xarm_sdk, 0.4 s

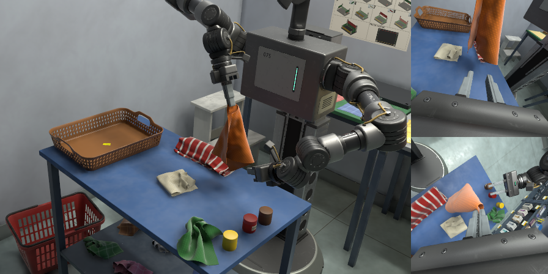R 469 44 336, 6 45 -89, 36 82 44, 2. L 503 199 161, -31 -83 -47, -94 34 0, 29. Base. Camera 1591 918 947, -67 -58 -47, -68 73 7
right.set_servo_cartesian([468.5, 44.3, 335.7, 153.4, -6.4, 159.7])
right.set_gripper_position(19)
left.set_servo_cartesian([503.5, 199.1, 161.4, 179.5, -62.2, -109.7])
left.set_gripper_position(223)
base.move(0.0, 0.0, 0.0)

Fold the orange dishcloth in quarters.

right.set_gripper_position(0)
left.set_servo_cartesian([507.3, 188.6, 156.0, 179.5, -63.2, -109.3])
